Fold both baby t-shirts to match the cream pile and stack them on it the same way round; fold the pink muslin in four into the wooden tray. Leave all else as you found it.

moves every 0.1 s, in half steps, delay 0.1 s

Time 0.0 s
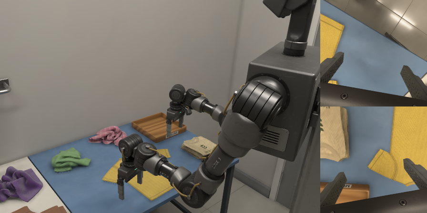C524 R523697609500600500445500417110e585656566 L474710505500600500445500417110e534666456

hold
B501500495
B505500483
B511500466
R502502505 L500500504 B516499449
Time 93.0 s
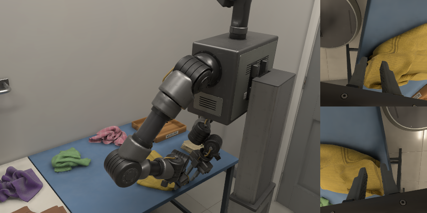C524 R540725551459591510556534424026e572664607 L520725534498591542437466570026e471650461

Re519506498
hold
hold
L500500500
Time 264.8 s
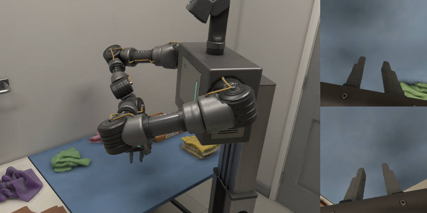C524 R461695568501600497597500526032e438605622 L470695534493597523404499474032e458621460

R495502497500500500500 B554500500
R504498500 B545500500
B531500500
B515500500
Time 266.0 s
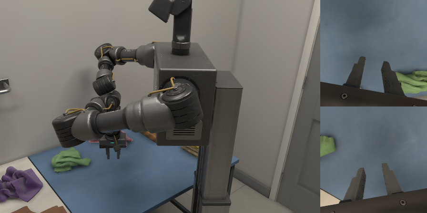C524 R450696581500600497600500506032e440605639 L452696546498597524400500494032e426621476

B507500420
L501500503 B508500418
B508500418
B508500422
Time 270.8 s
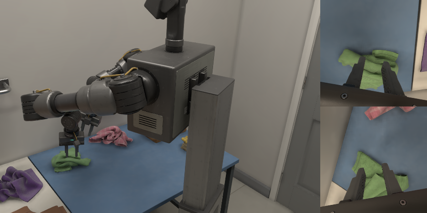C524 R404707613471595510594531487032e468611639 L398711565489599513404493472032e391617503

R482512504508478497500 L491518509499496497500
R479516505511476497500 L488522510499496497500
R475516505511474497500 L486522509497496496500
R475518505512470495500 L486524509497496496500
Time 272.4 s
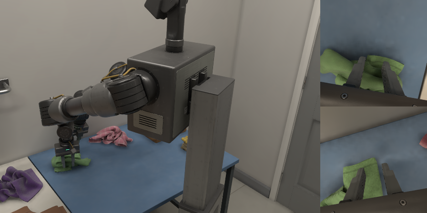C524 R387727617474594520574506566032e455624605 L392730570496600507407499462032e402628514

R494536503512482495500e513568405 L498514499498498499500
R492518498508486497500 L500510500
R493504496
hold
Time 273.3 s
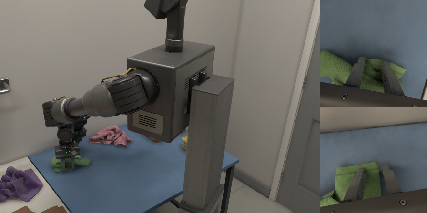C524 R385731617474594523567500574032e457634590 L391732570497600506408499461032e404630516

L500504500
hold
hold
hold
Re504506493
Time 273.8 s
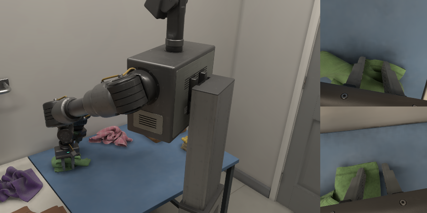C524 R385731617474594523567500574032e457634590 L391733570497600506408499461032e404630516

hold
hold
R504502502
R511504506500502500500e495486527 L504494497500502500500
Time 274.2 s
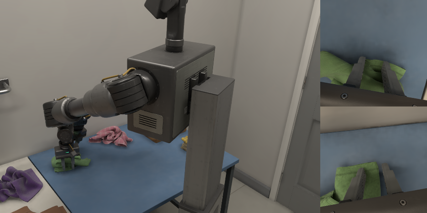C524 R385731617474594523567500574032e457635589 L391733570497600506408499461032e404630516

R512494504e491470556 L505486494501504503500
R507474499e494458582 L505480491501506503500
R506464497499502502500e501460590 L506476489501508503500
R508464497e504464579 L506474489501508503500
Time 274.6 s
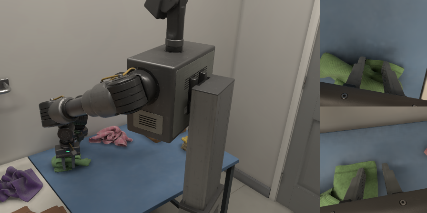C524 R387728617474594524568501573032e457628604 L392729569496600507406498465032e400628512

R513472497497504501500 L504476488499506502500
R510482498 L505484491499504502500
hold
R503500499 L501498498
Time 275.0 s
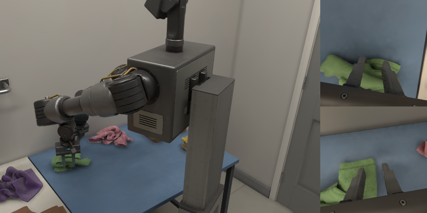C524 R389724617474594523570502572032e457625612 L393726567494600507405497468032e398626510

hold
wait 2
R502498501 L502498501
Re501502512 Le496502500
Re500506518 Le490506497
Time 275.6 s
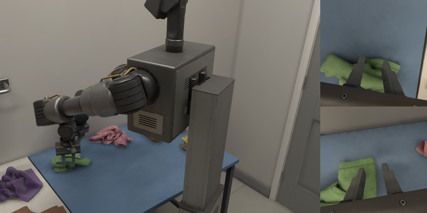C524 R389724617474594523570502572032e457625612 L393726567494600507405497468032e398626510

Re498508521 Le487510495
Re498508521 L500498500e486512493
R500498500e500512522 Le486516493
Re500512522 Le486516493
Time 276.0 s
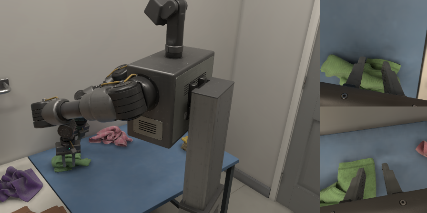C524 R389724617474594523570502572032e457626617 L393726567494600507405497468032e395628508

Re498514521 Le487518495
Re499512520 Le488516496
R500500500e499514515 L500500500e489516494
R500500500e499512511 Le491514495
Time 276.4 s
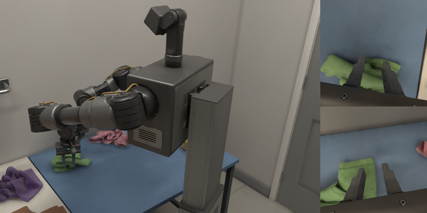C524 R389724617474594523570502572032e457629621 L393726567494600507405497468032e392632507

Re498510508 Le494512499
R500500500 L500502500
Re499504502 Le497504501
hold
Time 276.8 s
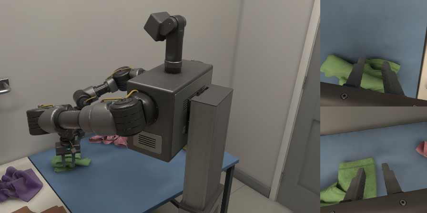C524 R389724617474594523570502572032e457630622 L393726567494600507405497468032e392633507

hold
hold
hold
R501504498
R496510498 L498508504501498498500
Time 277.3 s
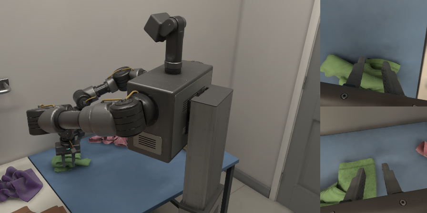C524 R389724617474594523570502572032e457631622 L393726567494600507405497468032e391633507

R493520496501500498500 L498516508499496497500
R488528496 L496524512499492497500
R487530495502498496500 L494526512499492497500
R488528496 L495524509500492496500
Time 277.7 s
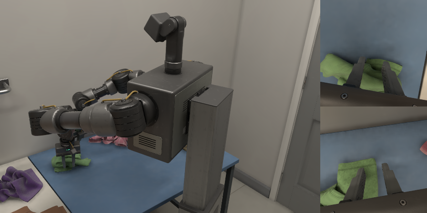C524 R387728616475594523570501572032e455634616 L392729569496600506407498465032e394636510

R491524495501498498500 L498520508
hold
R498504499 L499504502500498500500
hold
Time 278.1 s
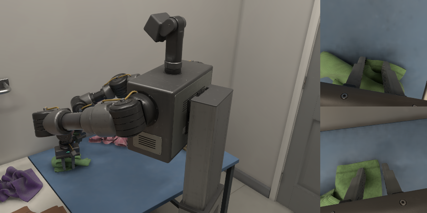C524 R386732616476594523569499573032e454637612 L392733570497600506407500462032e395638511

hold
hold
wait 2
R500502500 L500502500
R500504500 L500504500
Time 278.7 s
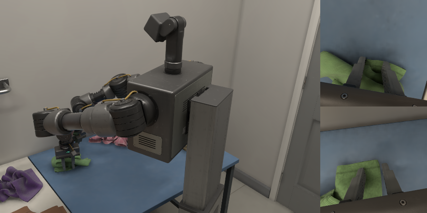C524 R386732616476594523569499573032e454637612 L392733570497600506408500461032e395638511

R499506502 L502506501
R499506502 L502506501
R499506502 L500508500
R498506499 L500506500
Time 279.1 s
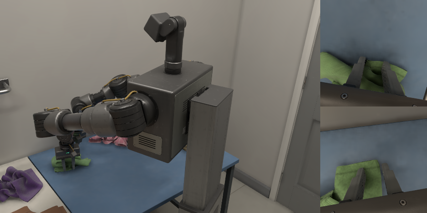C524 R385733616476594523569499573032e454638611 L392734570497600506408500461032e396639511

R497506501 L500506500
L499506502
R499506502 L500508500
L500508500
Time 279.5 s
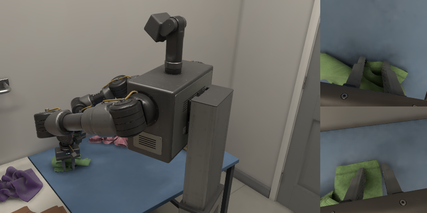C524 R385734616476594523569500573032e454638610 L392735570497600506408500461032e396639512

hold
R499506502501500498496 L498506499500500500495
hold
R498506499501500498494 L496506498501500498490
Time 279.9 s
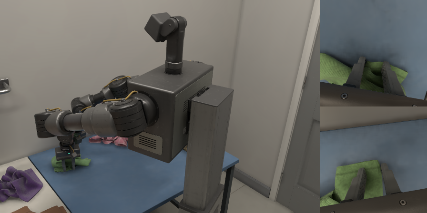C524 R385734616476594523569499573028e454639609 L391735570496600506408499461028e396639512

R498506499 L496506498
R498506499500500500495 L495506497501500498497
R496506498
R496506498498500499497 L495506497500500500496
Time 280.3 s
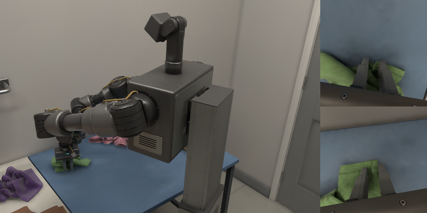C524 R384734616476594523569499573019e454639608 L391735570497600507408500461019e396639511

R496508498 L492506498
R496508498501500498496 L492506498498500499496
R497506496 L493506496
R499508497500500500497 L495506497500500500497
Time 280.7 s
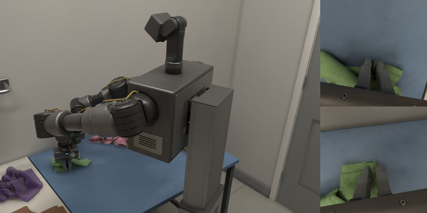C524 R384734615476594524569499573012e453639606 L390735570497600506408499462011e396639511

R497508496 L493506496
R497508496500500500495 L492506498500500500495
R497508496 L492506498
hold
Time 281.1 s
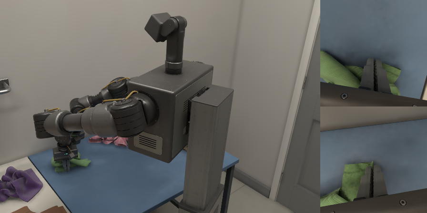C524 R383734615476594524569499573003e453639605 L389735569496600507408499462003e395639511

R499508497 L495508497
hold
L496506498
hold
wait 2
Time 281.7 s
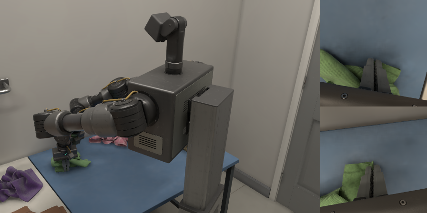C524 R383734614476594524569499573003e453639605 L389735569496600507408499462003e395639511

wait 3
R503500499498502499500 L498498495500502500500
R510490498496502498500 L501490489500504500500
R513478500 L504480488499506502500
R515470501497502501500 L506472488499508502500
R513470500 L508472488499508502500
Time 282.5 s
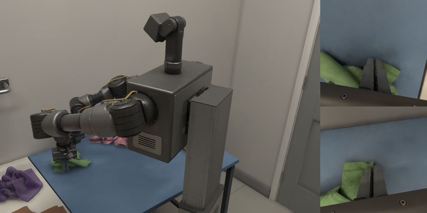C524 R385732614476595523569500572003e454636612 L389732568496600507406498465003e393637508

R513476500497502501500 L505478491499506502500
R507486499 L503488495
L501496498
hold
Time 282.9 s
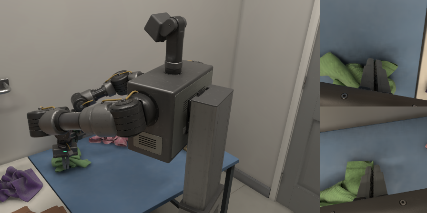C524 R387727614476595522570501571003e455634617 L390729566495600506405497468003e392635506

R500500500
hold
hold
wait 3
R513478500497504501500 L502478492502506501500
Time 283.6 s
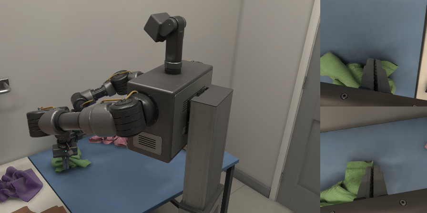C524 R387727614476595522570501571003e455634616 L390729566495600506405497468003e392635506

R527454500494506503500 L506454485503514504500
R538432504493510505500 L505432478503522506500
R547424504491512504500 L508426475503524506500
R551422506491516504500 L509424473503526506500e474438467
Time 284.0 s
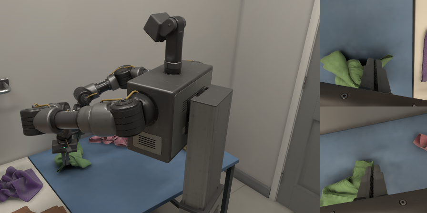C524 R394716615474595519574507567003e460627629 L391717562493599509402495480003e387628500

R552426504490518502500 L510428476502528505500e479428476
R554434505490520502500e530456551 L511432479500528504500e484428483
R559438508490522502500e528444546 L512438481498528504500e489438487
R564440511490528502500e529432544 L512438481497530505500e492432489
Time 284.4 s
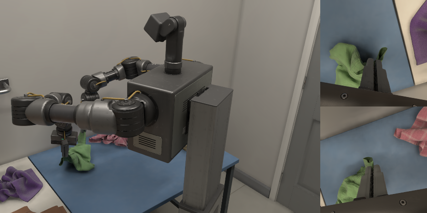C524 R404702616474595516582513556003e466618641 L393703558491599512400491499003e384615495

R569440511488532501500 L514438482499534506500
R575440512487536500500 L514438482497536505500
R575444512487538500500 L514442482497536505500e498446486
R572446513487538500500e535390527 L510444485497534505500e499444484
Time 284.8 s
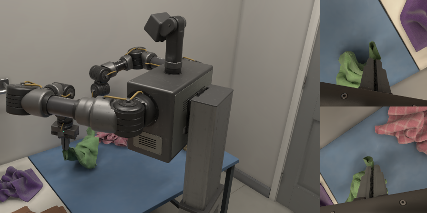C524 R418690618476596514592518534003e474609650 L396691554490599513403487523003e383603492

R571450512487536500500e536384521 L512448486497532505500e502438488
R566452512489534499500e541410521 L512452486498530504500e505440491
R562462507489532499500e541448521 L510458485498528504500e506446492
R547468509491526500500e533456515 L507466490498522504500
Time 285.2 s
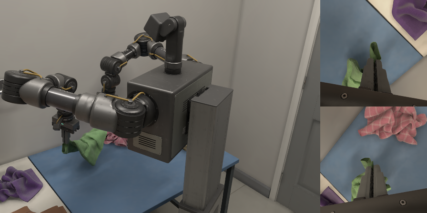C524 R431681620479597512597520510003e482590654 L398681551489598514411484543003e383591490

R534474508494520499500 L505476494498516504500
R520486506496512498500 L504486497497510501500
R506494501498504499500
hold
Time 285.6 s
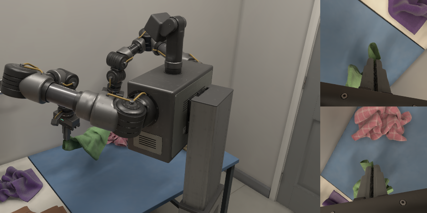C524 R436678621480597511598520500003e486587656 L399678551489599513415484550003e384588489

hold
hold
hold
hold
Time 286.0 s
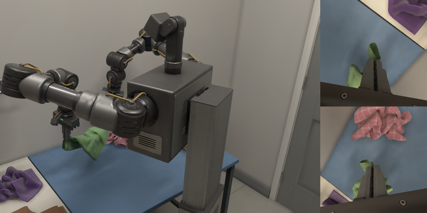C524 R436678621480597510598520501003e486587656 L399678551489599513415484550003e384588489

R500496500 L500496500
R500488500e500486500 L500486500e499488497
R500472500e500472500 L500472500e499474497
R500456500e500458500 L501458498e499460497
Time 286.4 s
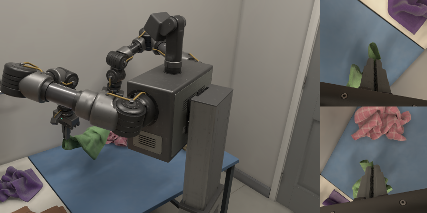C524 R436675621480597510598520501003e486584656 L398675551489598514415484550003e384585489

R503446499e502450501 L501448498e501450498
R503446499e502448501 L501446498e501448498
R500450500e500450500 L500448500e501450498
R500454500e500454500 L500454500e501454498
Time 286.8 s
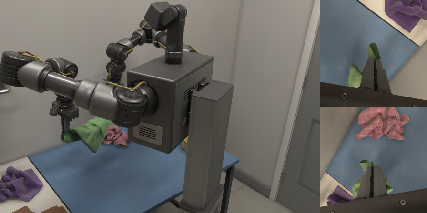C524 R436665621480597510598520501003e486574656 L399665550489598513415484550003e384575489

R500456500e500458500 L500458500e500456500
R500456500e500458500 L500458500e500458500
R500458500e500458500 L500458500e500458500
R500460500e500458500 L500458500e500460500
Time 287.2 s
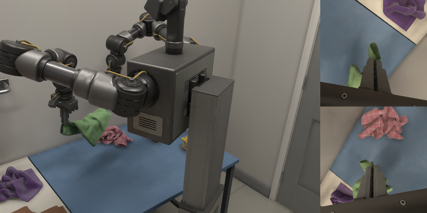C524 R436656621480597510598520501003e486565656 L398656551489598513415484550003e384566489

R500460500e498460499 L503460499e498460499
R500460500e497460501 L501462498e498460499
R500470500e497466501 L500470500e497466501
R500484500 L500484500e499480502
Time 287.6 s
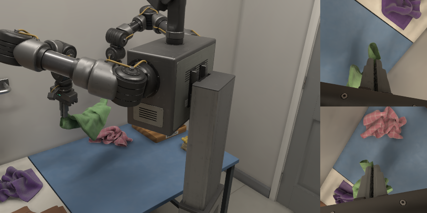C524 R436648621480597510598520501003e486557656 L398648550489599513415484550003e384559489

hold
hold
R500498500 L499496502502500501500
L500498500
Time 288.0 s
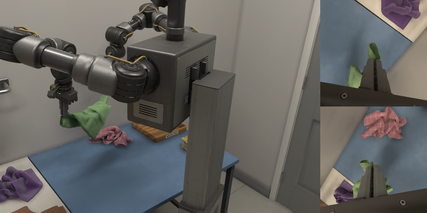C524 R436648621480597510598520501003e486557656 L399648551489598514415484550003e384558489

hold
hold
hold
hold
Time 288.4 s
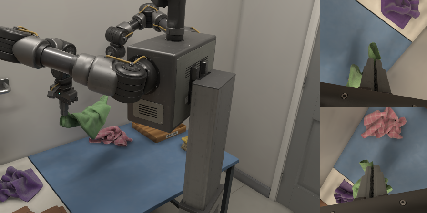C524 R436648621480597510598520501003e486557656 L399648551489598514415483550003e384558489

hold
hold
hold
hold
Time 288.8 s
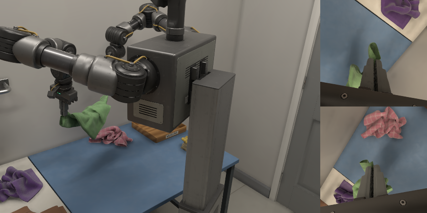C524 R436648621480597510598520501003e486557656 L399648551489598514415483550003e384558489

hold
hold
hold
R499490493501502503500 L503516504503502495500
R497478485499504506500 L506534505507504490500
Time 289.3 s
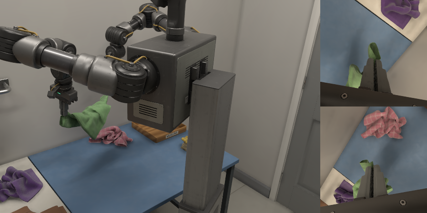C524 R436648621480597510598520501003e486556656 L399648551489598514415483550003e383559489

R492468476498506508500 L507552508511504488500
R491464470498506508500 L507560508515504485500
R490462468500506509500 L508568511515506483500
R491462469498506508500 L510568512516506481500
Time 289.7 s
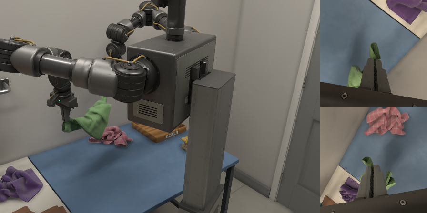C524 R435642616475596510597525497003e485552654 L400659553499598522415488551003e381571483

R490460468497508510500 L513568514516504481500e494568468
R488462467497508510500 L514566516516504481500e498568470
R487466464495506509500e489460474 L515566519519504481500e500568473
R483466460495504509500e490450468 L515566523519502481500
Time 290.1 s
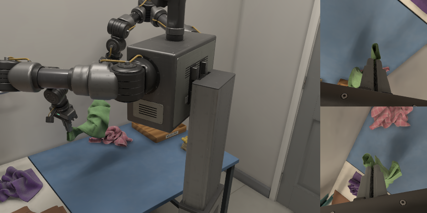C524 R433634610469595511595532492003e482546650 L403673556513594532415493553003e380585478

R481466454495506509500e488456467 L518568525520502479500
R478466451494506511500e483468467 L522568532521502477500
R477468452493506510500 L522566532518502478500
R477470457494506508500 L521562533517502480500
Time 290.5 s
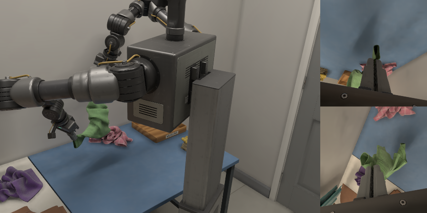C524 R428627600463593508592538487003e479538643 L406687561527586544415499553003e382600476

R482476466495504506500 L519550528515502483500
R487482473495502506500 L514538521514502487500
R492490485 L508520511
hold
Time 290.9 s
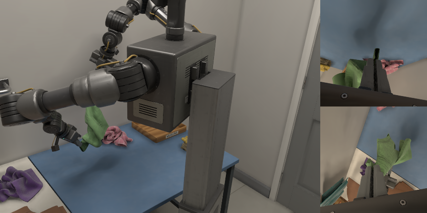C524 R425623594460591506590541483003e477536640 L409696566537578551416503555003e385610476

R500498500
hold
L500500500
hold
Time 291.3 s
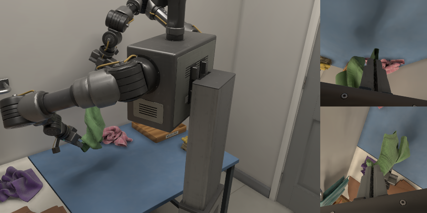C524 R425623593459591506590541483003e477536640 L410696566537577552416503555003e385610476

hold
hold
hold
hold
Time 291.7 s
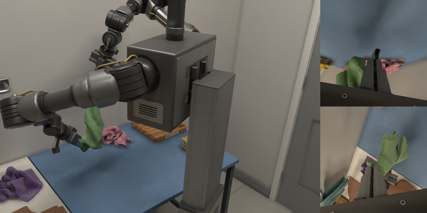C524 R425623593459591506590541483003e477536640 L410697566537577552416503555003e385610476

hold
hold
hold
hold
